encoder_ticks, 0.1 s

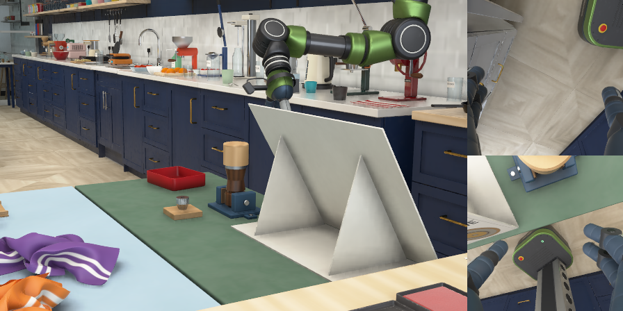R joints 40 3 94 40 -97 92, 431 -418 975, -1 0 -100, -60 -80 0, 85, tips 0 -52 146, 12 51 147, -12 51 147. L joints 0 19 50 0 -109 0, 477 221 849, 0 0 -100, -100 0 0, 126, tips 0 75 145, 12 -74 147, -12 -74 147. Torso joints 830. Base. Camera 1666 419 1204, -77 -61 -18, -62 79 0
2497,2077,3114,2507,946,3097,85,0,-52,146,12,51,147,-12,51,147,2049,2268,2613,2048,807,2047,126,0,75,145,12,-74,147,-12,-74,147,830,0,0,2048

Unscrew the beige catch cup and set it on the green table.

2503,2102,3136,2464,1096,3348,86,0,-52,146,12,51,147,-12,51,147,2049,2268,2613,2048,807,2048,126,0,75,145,12,-74,147,-12,-74,147,830,0,0,2048
